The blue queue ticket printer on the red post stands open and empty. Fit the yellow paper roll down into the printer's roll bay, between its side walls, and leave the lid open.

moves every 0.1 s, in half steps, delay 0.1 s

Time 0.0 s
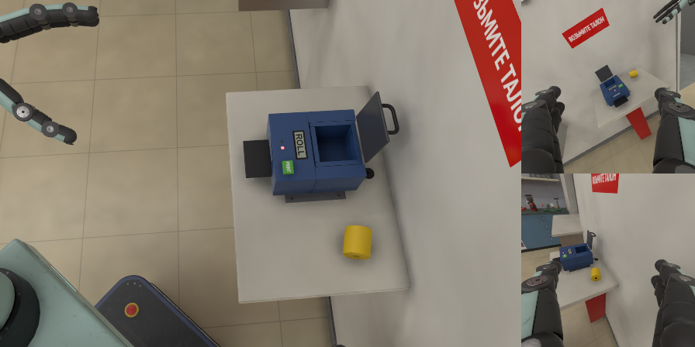C568 R554648236534533588593503463152t500408677i515590678m485590678e461571185 L437636342595530496484539409152t500592677i515409678m485409678e336577273

hold
L511508508t500496500i500504500m500504500
L528520523t500493500i500508500m500508500
L550532533t500490500i500510500m500510500
L568542539t500489500i500510500m500510500
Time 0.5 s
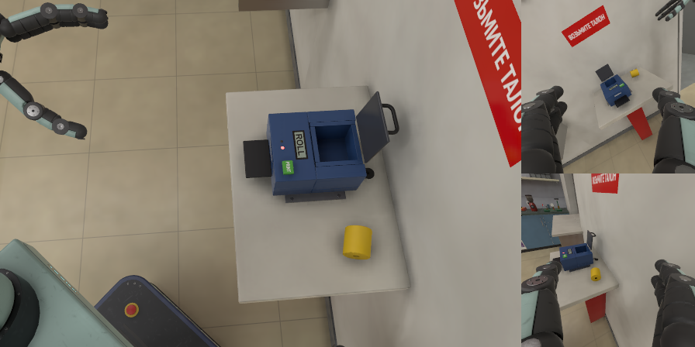C568 R554648235534533588593503463152t500408677i515590678m485590678e461571185 L441639345595530496483539409149t500587677i515416678m485416678e337576277

L582546529t500490500i500510500m500510500
L594548516t500492500i500511500m500511500
L600546500t500494500i500511500m500511500
L603544487t500495500i500511500m500511500
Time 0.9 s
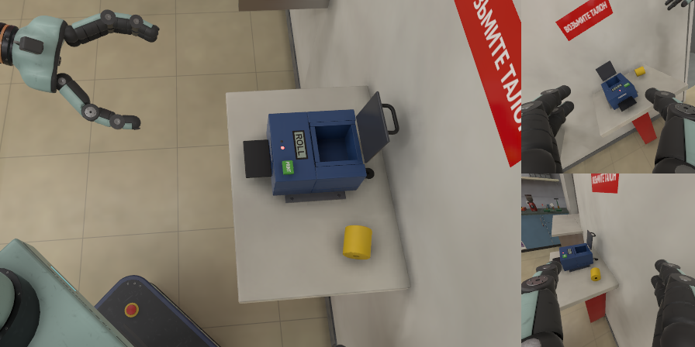C568 R554648236534533588593503463152t500408677i515590678m485590678e461571185 L456648350595530495483539410127t500576677i515427678m485427678e346576295

L601540476499498502500t500494500i500511500m500511500
L599536465498498506500t500493500i500511500m500511500
L597534456497500508500t500492500i500511500m500511500
L596534451496500509500t500492500i500504500m500504500
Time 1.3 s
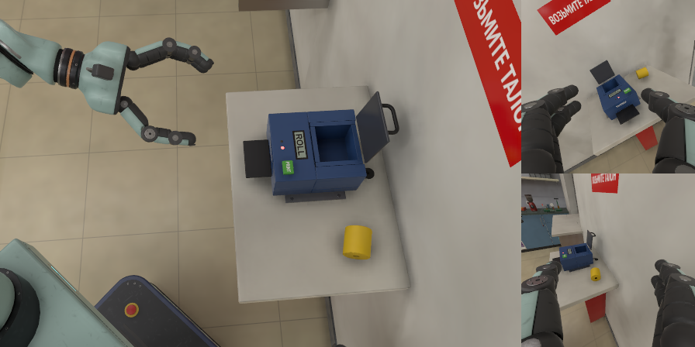C568 R554648236534533588593503463152t500408677i515590678m485590678e461571185 L481658345594533495482537409104t500567677i515441678m485441678e357578308

L594532447495500511500t500491500i500505500m500505500
L592532443495500511500t500491500
L589532441494500513500t500502500i500502500m500502500
L589532441494500513500t500497500i500507500m500507500
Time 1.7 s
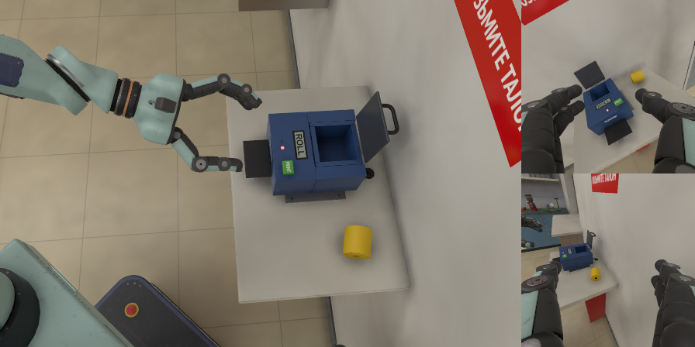C568 R554648236534533588593503463152t500408677i515590678m485590678e461571185 L499664335592539493479533408089t500558677i515446678m485446678e371580315

L589534438494500513500t500500499i500501500m500501500
L586536438492502514500t500496500
L586538438492502514500t500499500i500499500m500499500
L585542440495500514500t500497500i500498500m500498500
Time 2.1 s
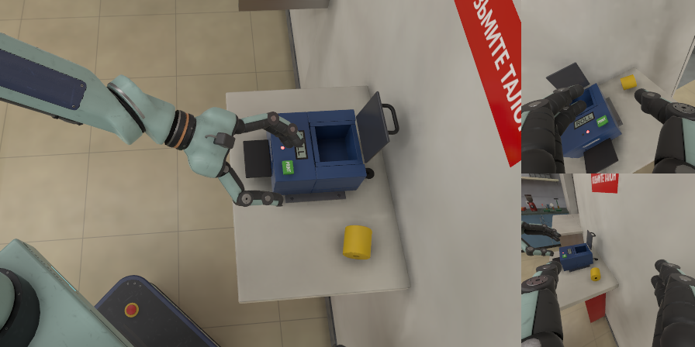C568 R554649235534533588593503463152t500408677i515590678m485590678e461571185 L517672321587547489475525407085t500557677i515449678m485449678e388583318

L583546442495500514500
L582550443494500513500
L578558450495500511500
L574564455495502511500e591546496
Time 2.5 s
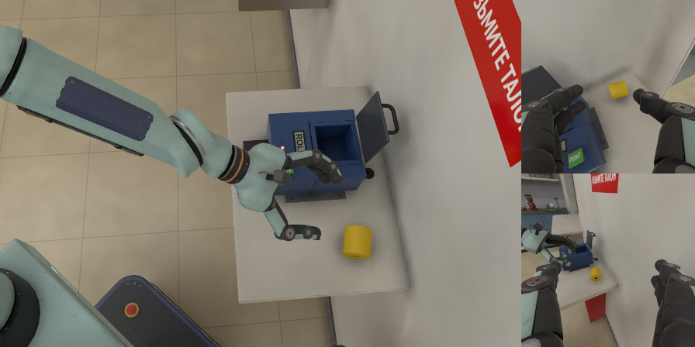C568 R554649236534533588593503463152t500408677i515590678m485590678e461571185 L537684307581556486472517406084t500554677i515448678m485448678e408589317

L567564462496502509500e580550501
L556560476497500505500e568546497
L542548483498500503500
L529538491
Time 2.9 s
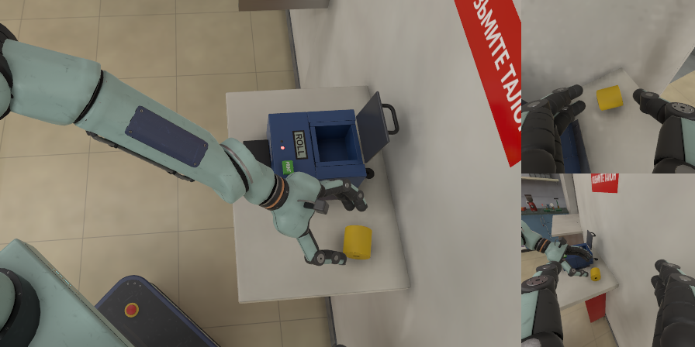C568 R554649236534533588593503463152t500408677i515590678m485590678e461571185 L551698300578561483470512406084t500554677i515448678m485448678e426599317

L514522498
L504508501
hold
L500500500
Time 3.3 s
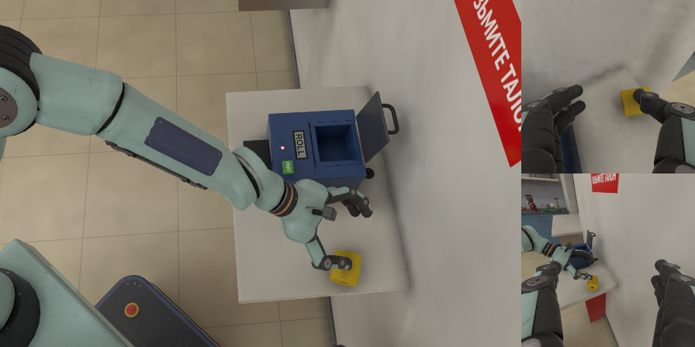C568 R554649235534533588593503463152t500408677i515590678m485590678e461571185 L554702299577561483469512406084t500554677i515448678m485448678e431603316

hold
hold
L493496493
L485490480500504503500
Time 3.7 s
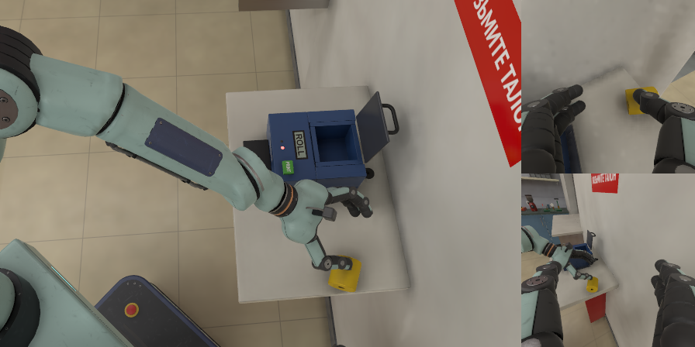C568 R554649236534533588593503463152t500408677i515590678m485590678e461571185 L554702299577561483470512406084t500554677i515448678m485448678e432603315

L479486460503508507500
L476488451504510508500
L481498447504512508500
L492506450504510508500
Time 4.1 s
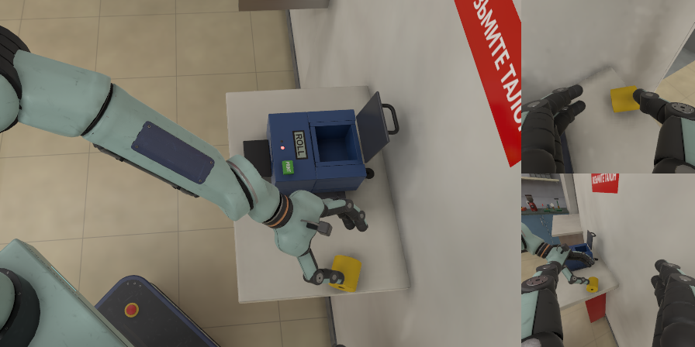C568 R554648236534533588593503463152t500408677i515590678m485590678e461571185 L549700290574565480464513408084t500554677i515448678m485448678e429600315

L495512462501506506500
L494510471500504503500
L493508485
hold
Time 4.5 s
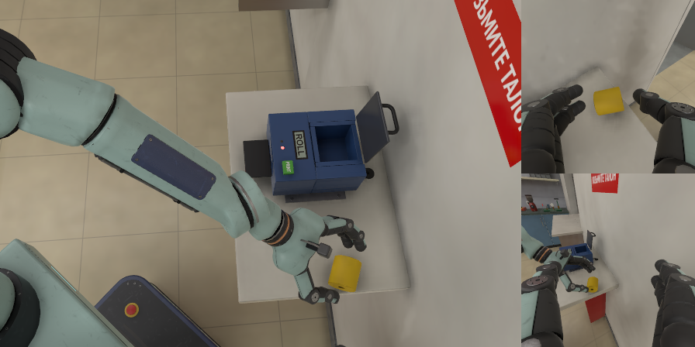C568 R554649235534533588593503463152t500408677i515590678m485590678e461571185 L548702282570567478459513410084t500554677i515448678m485448678e430600313

hold
L500502500
L507512497499504502500
L515522496499506502500
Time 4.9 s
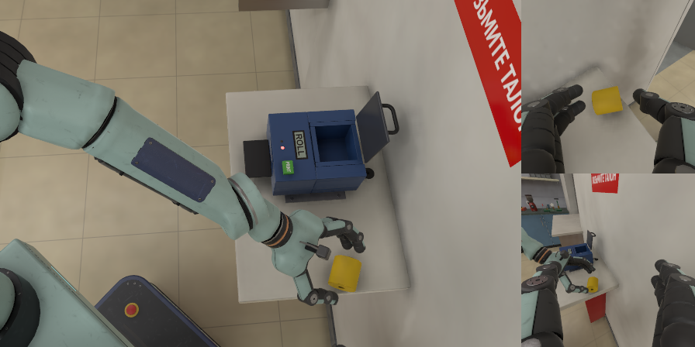C568 R554648235534533588593503463152t500408677i515590678m485590678e461571185 L548702282570568477459513410084t500554677i515448678m485448678e430600312

L517524500
L513516495
L507506493
hold
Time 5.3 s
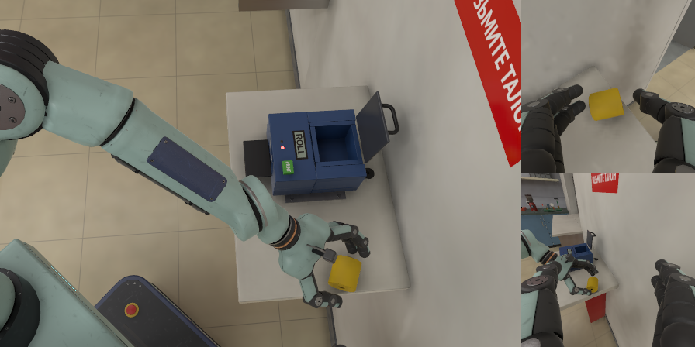C568 R554649235534533588593503463152t500408677i515590678m485590678e461571185 L551707281569568475457512411084t500554677i515448678m485448678e434606316

hold
hold
Lt500488500m500510500
Lt500490501m500507501
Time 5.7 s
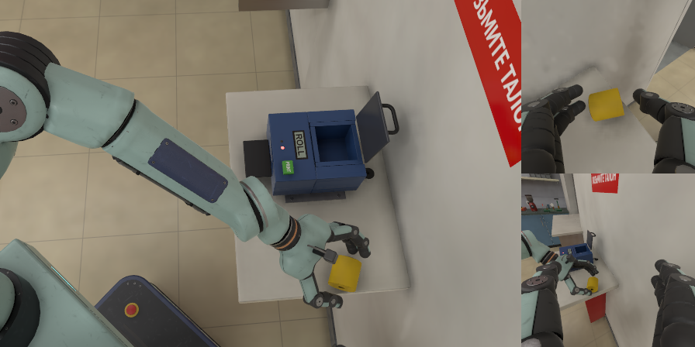C568 R554649235534533588593503463152t500408677i515590678m485590678e461571185 L551707281569568476457512411084t500554677i515448678m485448678e434606316

Lt500493502m500504502
Lt500494502m500504502
L500500500t500493502m500505502
Lt500491501m500507501
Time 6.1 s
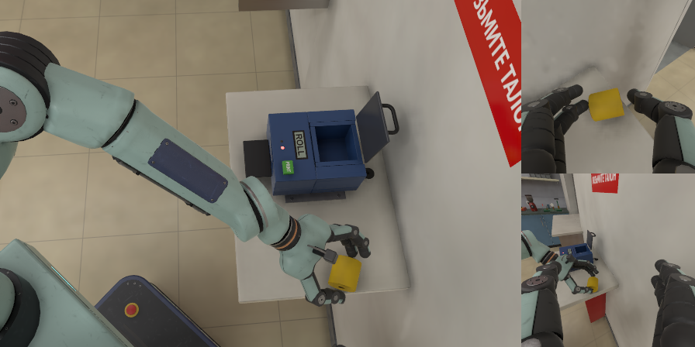C568 R554649235534533588593503463152t500408677i515590678m485590678e461571185 L551707281569568476457512411070t500543679i515448678m485455680e434606316

Lt500490500m500507501
Lt500489500m500508500
Lt500489499m500508500
Lt500489499m500510499
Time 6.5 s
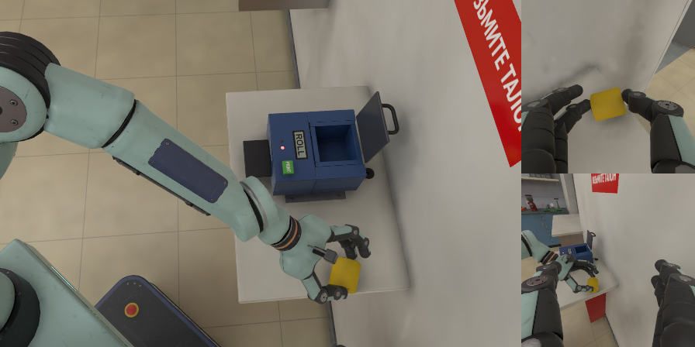C568 R554649235534533588593503463152t500408677i515590678m485590678e461571185 L551707281569568476457512411058t500534680i515448678m485459682e434606316

Lt500488498
hold
L500496503t500490498m500512499
L501478513t500491498m500513498
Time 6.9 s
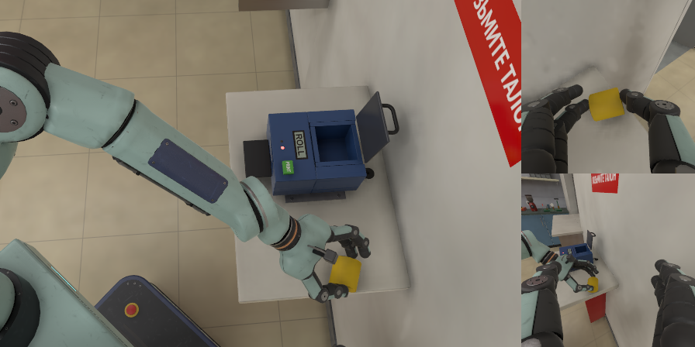C568 R554649235534533588593503463152t500408677i515590678m485590678e461571185 L551707281569568476457512411056t500531680i515448678m485457682e434606316

L501454526500496500500e470504542
L500436544500492500500e460496543
L497428559500490500500e455492539
L497428576500486500500e453490535
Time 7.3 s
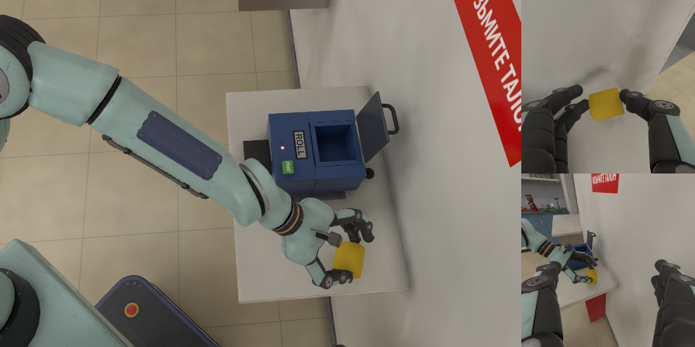C568 R554648235534533588593503463152t500408677i515590678m485590678e461571185 L551697288570568479460512409056t500531680i515448678m485456682e429606323

L498434589500482500500
L496444595500482500500
L495452600500482500500
L495460604500480500500
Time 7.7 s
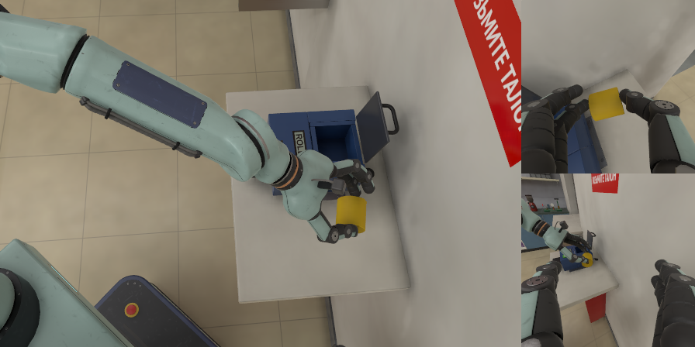C568 R554649235534533588593503463152t500408677i515590678m485590678e461571185 L551685305572568486471512405056t500531680i515448678m485456682e419604330

L493468606501480498500
L493478606501482498500
L492486605500484500500e483508520
L491498595502488501500
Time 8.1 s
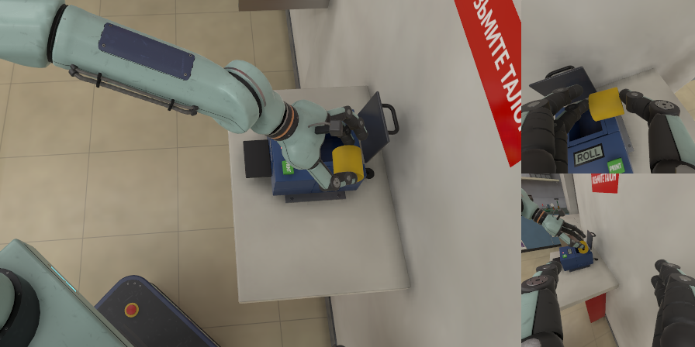C568 R554649235534533588593503463152t500408677i515590678m485590678e461571185 L549677331573568498486512402056t500531680i515448678m485456682e413605335

L493508579503490500500
L495514555
L496516534
L498510516
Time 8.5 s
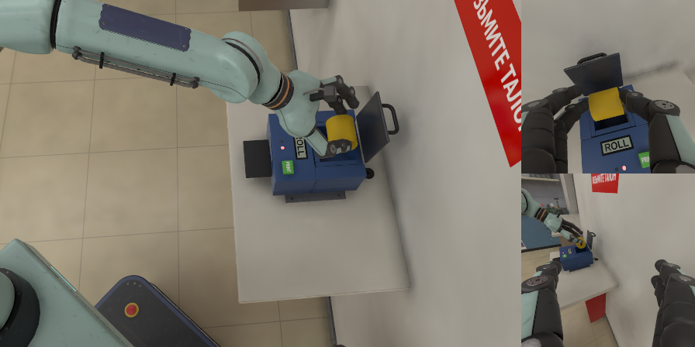C568 R554649236534533588593503463152t500408677i515590678m485590678e461571185 L548679346573568502491513401056t500531680i515448678m485456682e411608339

hold
hold
hold
L498514499502498501500
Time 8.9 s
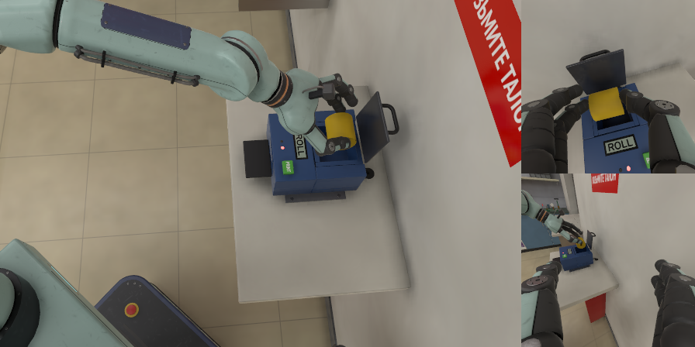C568 R554649235534533588593503463152t500408677i515590678m485590678e461571185 L548680347573568502491513401056t500531680i515448678m485456682e411609341

L499528494503498500500
L500538493503498500500
L500540497
L500538500
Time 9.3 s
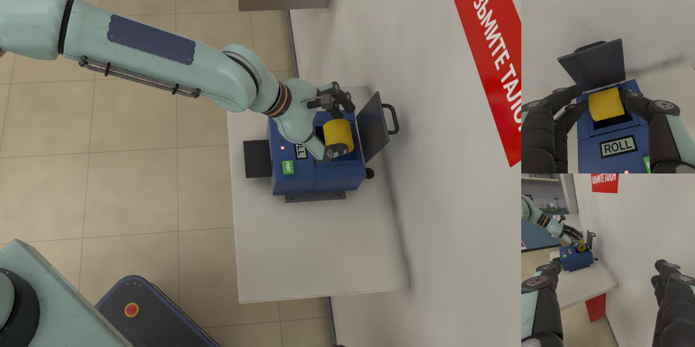C568 R554649235534533588593503463152t500408677i515590678m485590678e461571185 L548686346573568504492515401056t500531680i515448678m485456682e413609339

L500532500
L498524499
L498516499
hold
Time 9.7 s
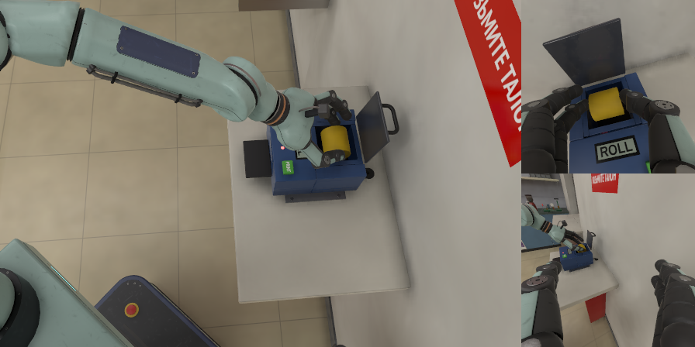C568 R554649236534533588593503463152t500408677i515590678m485590678e461571185 L548693346573568505492515401056t500531680i515448678m485456682e415610339

hold
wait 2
L500500500t500509499m500497500
Lt500508499m500495500
Lm500494500
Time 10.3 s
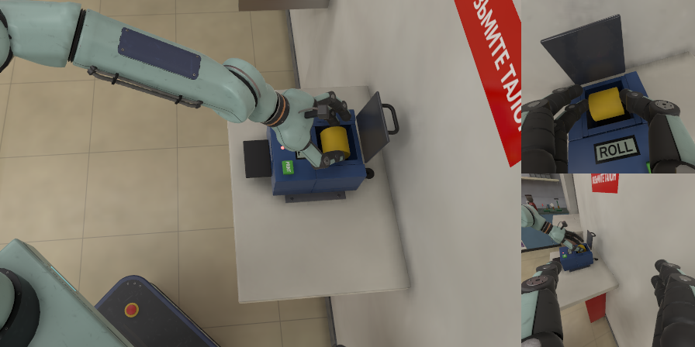C568 R554649236534533588593503463152t500408677i515590678m485590678e461571185 L548693346573568505493515401057t500532680i515448678m485456682e416610339

Lt500508499m500496499
Lt500506498m500497498
Lt500503498m500497498
Lt500499499m500498498
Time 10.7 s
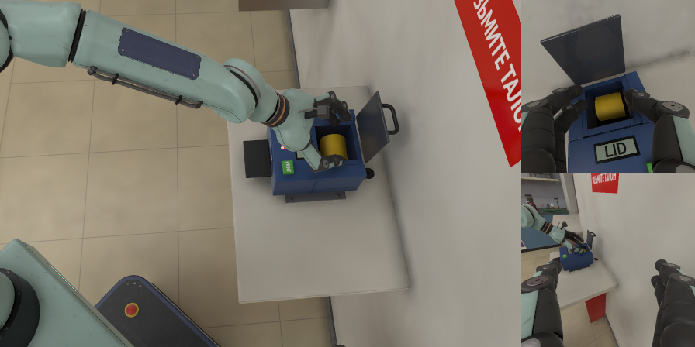C568 R554649236534533588593503463152t500408677i515590678m485590678e461571185 L548693346573568505493515401070t500542678i515448678m485451681e416610339

Lm500500498
Lt500498500
Lm500502499
Lm500501499
hold
L498496499t500507500i500506500m500502500
L486478495t500511500i500503500m500498500
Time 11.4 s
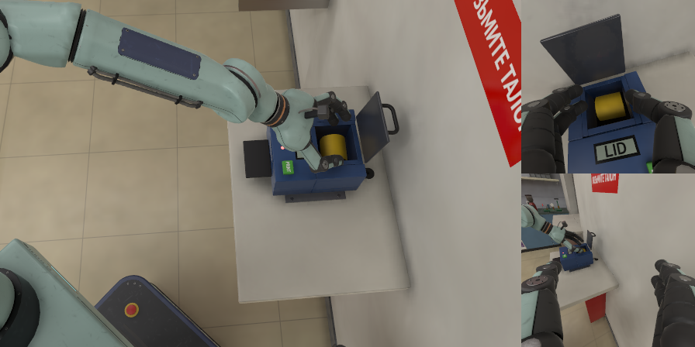C568 R554649236534533588593503463152t500408677i515590678m485590678e461571185 L548693346573568505493515401068t500541677i515448678m485452678e416610339

L471456492t500513500i500498500m500495500
L452440488t500512500i500492500m500491500
L437436485t500512500i500489500m500489500e435448481
L428438481t500512500i500489500m500488500e426444477
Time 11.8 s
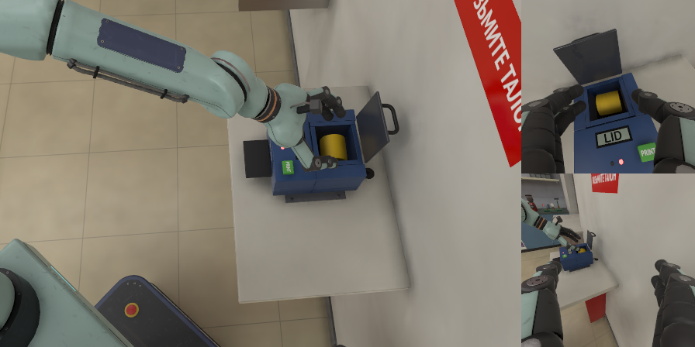C568 R554649236534533588593503463152t500408677i515590678m485590678e462571185 L542685345573568505493515401083t500553677i515448678m485448678e409605337

L422442479t500512500i500488500m500488500e420450478
L423452480t500512500i500488500m500488500e422460481
L431462480t500513500i500488500m500488500e430470482
L444472485t500511499i500489499m500488499e443478487
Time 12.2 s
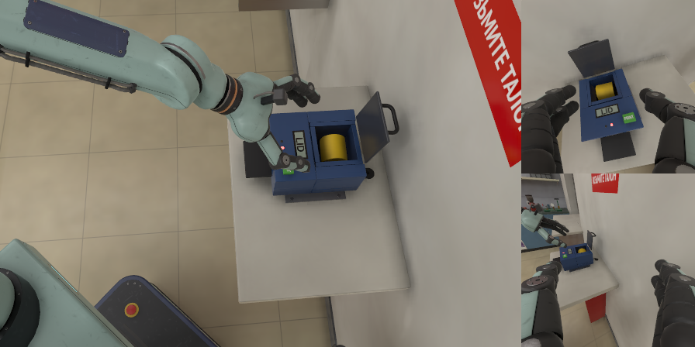C568 R554649236534533588593503463152t500408677i515590678m485590678e462571185 L526673341574567505493515401112t500568677i515434679m485434678e392593332

L459482488t500511499i500489499m500489499e458484490
L477492494t500507500i500488500m500489500e478492497
Lt500510500i500490500m500491500e492500501
L500500500t500507501i500493501m500494501
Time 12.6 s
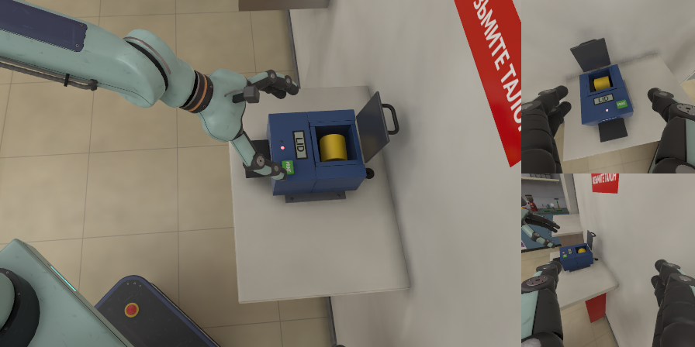C568 R554648235534533588593503463152t500408677i515590678m485590678e462571185 L517668338574568505493515401139t500581677i515420678m485420678e383589329

Li500494500m500493500
Lt500503500m500495500
Lt500504499
hold
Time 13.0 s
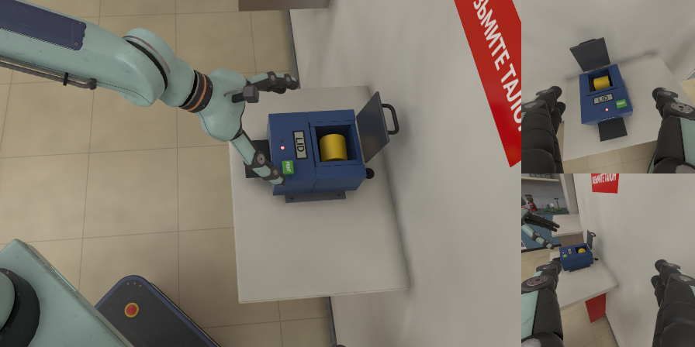C568 R554648235534533588593503463152t500408677i515590678m485590678e461571185 L517668338573568505493515401152t500589677i515410678m485410678e383589329

hold
hold
hold
hold
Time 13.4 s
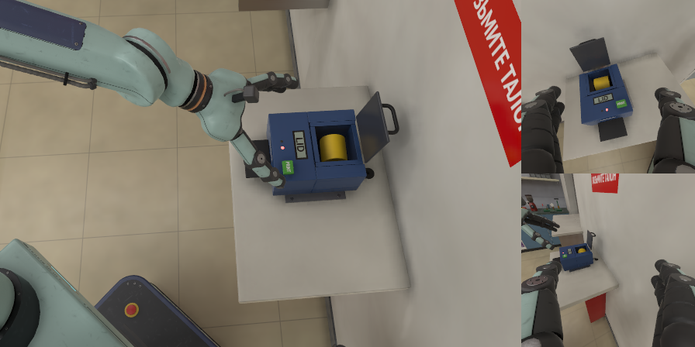C568 R554648235534533588593503463152t500408677i515590678m485590678e461571185 L517668338573568505493515401152t500592676i515409678m485409678e383590329

hold
hold
hold
hold
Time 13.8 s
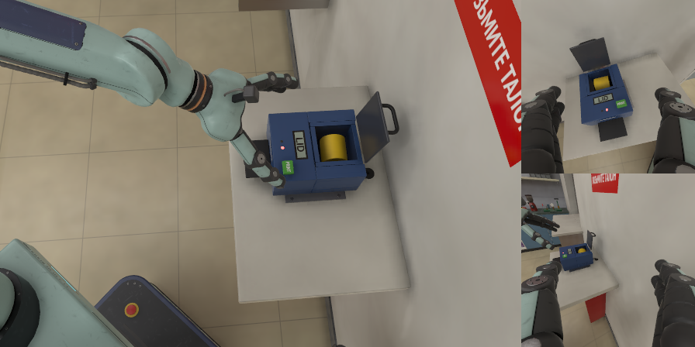C568 R554649236534533588593503463152t500408677i515590678m485590678e461571185 L517668338573568505493515401152t500592676i515409678m485409678e383590329

done
